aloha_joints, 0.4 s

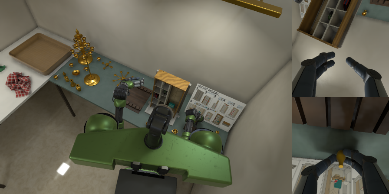R joints 11 13 73 -46 -71 -75, 595 -403 826, 32 -12 -94, 15 99 -7, 15, tips 0 -17 145, 12 15 146, -12 16 147. L joints -1 10 136 -1 -80 -85, 609 127 1263, 72 -64 -28, 56 76 -33, 27, tips 0 23 146, 12 -21 147, -12 -21 147. Torso joints 709. Base. Camera -217 35 2276, 56 2 -83, 14 -99 6
[-0.011, 0.171, 2.367, -0.010, -1.401, -1.482, 0.21, 0.000, 0.023, 0.146, 0.012, -0.021, 0.147, -0.012, -0.021, 0.147, 0.188, 0.231, 1.269, -0.809, -1.239, -1.317, 0.12, 0.000, -0.017, 0.145, 0.012, 0.015, 0.146, -0.012, 0.016, 0.147, 0.709, 0.000, 0.000, 0.000]

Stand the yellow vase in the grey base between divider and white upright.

[-0.011, 0.171, 2.368, -0.009, -1.401, -1.482, 0.21, 0.000, 0.023, 0.146, 0.012, -0.022, 0.147, -0.012, -0.022, 0.147, 0.127, 0.184, 1.451, -0.794, -1.392, -1.376, 0.01, 0.000, -0.012, 0.143, 0.012, 0.012, 0.145, -0.012, 0.011, 0.146, 0.709, 0.000, 0.000, 0.000]
